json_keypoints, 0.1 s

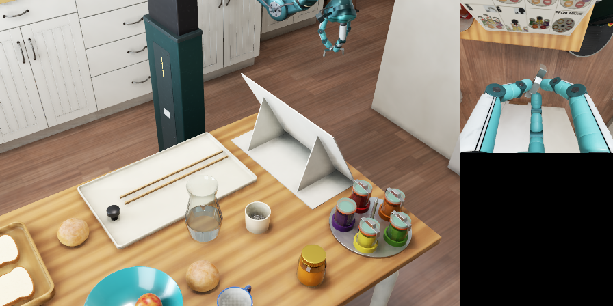R 147 -546 362, -1 0 -100, 46 89 0, 16, tips 0 -16 153, 14 8 152, -14 8 152. Base. Camera -1007 -1501 1155, 46 60 -65, 79 -61 0
{"arm": {"points": [148.3, -545.8, 481.8, 139.0, -561.6, 361.8, 155.9, -529.6, 361.7], "thumb": [0.0, -16.4, 152.6], "index": [14.4, 8.3, 151.9], "middle": [-14.0, 8.1, 151.9]}, "base": [0.0, 0.0, 0.000]}

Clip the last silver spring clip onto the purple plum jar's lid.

{"arm": {"points": [146.1, -546.6, 481.2, 140.7, -555.5, 361.2, 150.4, -537.1, 361.2], "thumb": [0.0, -10.8, 150.2], "index": [14.5, 5.4, 151.3], "middle": [-11.8, 5.0, 150.8]}, "base": [5.1, 0.0, -0.013]}
